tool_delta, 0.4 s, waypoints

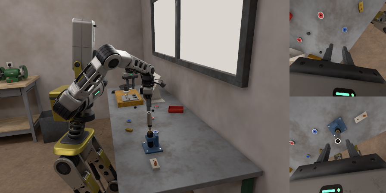R 6 395 1051, 0 100 0, -11 0 -99, 50. L -126 391 1479, 0 100 0, -90 0 -44, 30. Base. Camera 662, -1 30 95, 100 5 0

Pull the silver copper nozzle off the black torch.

R499499545500500500500 L500499500500500591500 B500500500
